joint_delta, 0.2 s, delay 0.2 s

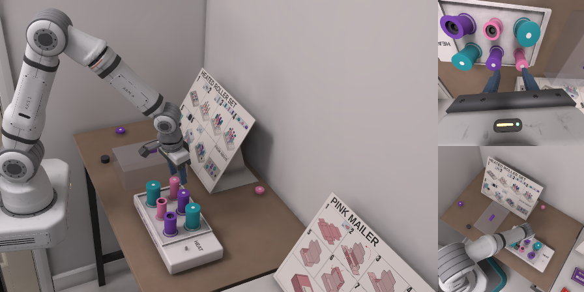R joints 9 14 122 11 37 -42, 511 -42 155, 16 9 -98, -41 91 2, 48. Torso joints 524. Base. Camera 349 -1252 1085, 19 81 -56, 98 -19 5

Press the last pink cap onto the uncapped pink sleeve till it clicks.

R503640343584517310500 B500500500
